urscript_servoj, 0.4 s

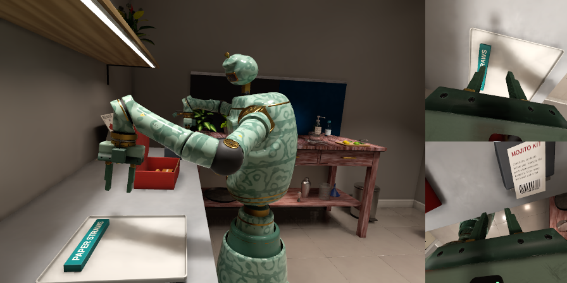R joints 128 81 -110 130 135 -112 86, 372 -342 148, 2 1 -100, 0 -100 -1, 37. L joints 65 65 -36 94 123 -136 -17, 504 462 134, 10 5 -99, -99 -6 -10, 46. Torso joints 271. Base. Camera 277 1111 384, -4 -98 -17, -100 3 5
servoj([2.2348, 1.4053, -1.9145, 2.2771, 2.3479, -1.9519, 1.5004]) # right
rq_move(168) # right
servoj([1.1292, 1.1289, -0.6260, 1.6399, 2.1417, -2.3805, -0.2963]) # left
rq_move(148) # left
set_torso([0.271])
set_base([0.000, 0.000, 0.0000])

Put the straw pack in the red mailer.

servoj([2.2343, 1.4053, -1.9147, 2.2763, 2.3478, -1.9519, 1.4996]) # right
servoj([1.1560, 1.0493, -0.4722, 1.2702, 1.8689, -2.3356, -0.6961]) # left
rq_move(141) # left
set_base([0.000, 0.000, -0.0002])
